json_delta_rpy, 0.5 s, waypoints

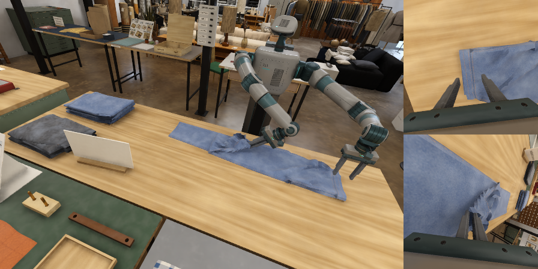R 635 -9 867, 0 -71 -70, 0 -70 71, 10. L 712 472 912, 0 0 -100, 0 -100 0, 66. Base. Camera 1602 -25 1617, -76 -23 -61, -35 93 8

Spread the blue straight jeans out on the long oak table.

{"right": {"position": {"x": -0.2, "y": -25.9, "z": 45.4}, "rotation": {"roll": 4.2, "pitch": 0.4, "yaw": 0.2}, "grip": 0.05}, "left": {"position": {"x": 0.0, "y": 0.1, "z": -0.1}, "rotation": {"roll": 0.1, "pitch": 0.0, "yaw": 0.0}}, "base": {"forward": -0.1, "left": 0.0, "turn_left": 0.0}}
